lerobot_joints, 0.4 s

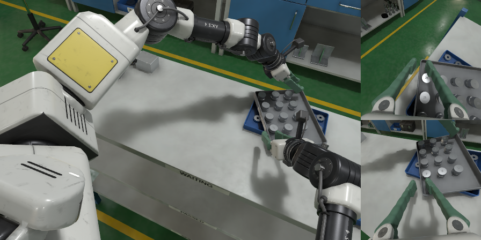R joints 109 -10 -69 48 -54 -4 -118, 698 248 67, 19 72 -67, 96 -26 0, 26. L joints -42 145 43 61 -18 13 -61, 898 416 72, 68 -18 -71, -26 -96 -1, 26. Torso joints 416. Camera 268 -110 767, 20 58 -79, 95 -33 0
{"right_j1.pos": 109.2, "right_j2.pos": -9.9, "right_j3.pos": -69.1, "right_j4.pos": 48.2, "right_j5.pos": -54.5, "right_j6.pos": -3.9, "right_j7.pos": -117.9, "right_grip.pos": 21, "left_j1.pos": -42.5, "left_j2.pos": 144.9, "left_j3.pos": 42.9, "left_j4.pos": 60.9, "left_j5.pos": -18.0, "left_j6.pos": 12.7, "left_j7.pos": -61.1, "left_grip.pos": 21, "t1.pos": 415.9}

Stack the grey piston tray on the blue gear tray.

{"right_j1.pos": 114.2, "right_j2.pos": -5.6, "right_j3.pos": -65.2, "right_j4.pos": 55.9, "right_j5.pos": -61.3, "right_j6.pos": -4.1, "right_j7.pos": -111.8, "right_grip.pos": 55, "left_j1.pos": -32.1, "left_j2.pos": 141.7, "left_j3.pos": 41.1, "left_j4.pos": 68.7, "left_j5.pos": -23.2, "left_j6.pos": 13.8, "left_j7.pos": -60.1, "left_grip.pos": 55, "t1.pos": 416.1}
